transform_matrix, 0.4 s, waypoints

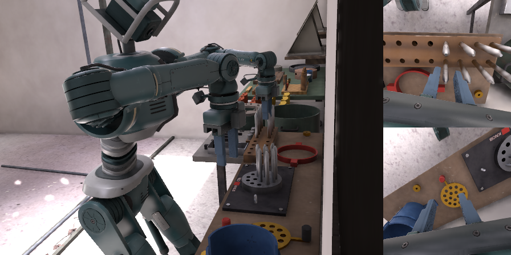R 374 -232 200, 1 0 -100, 30 95 0, 44. L 379 372 122, 0 1 -100, 21 98 1, 26. Base. Camera 585 -1039 540, -33 90 -30, 94 32 -8
right matrix: -0.955 0.297 0.009 0.374 0.297 0.955 0.001 -0.232 -0.008 0.003 -1.000 0.200; gripper: 0.044
left matrix: -0.978 0.210 -0.003 0.379 0.210 0.978 0.015 0.372 0.006 0.014 -1.000 0.122; gripper: 0.026
base: 0.000 0.000 0.000

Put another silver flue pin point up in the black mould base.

left matrix: -0.978 0.211 -0.001 0.379 0.211 0.977 0.016 0.372 0.004 0.015 -1.000 0.121; gripper: 0.000
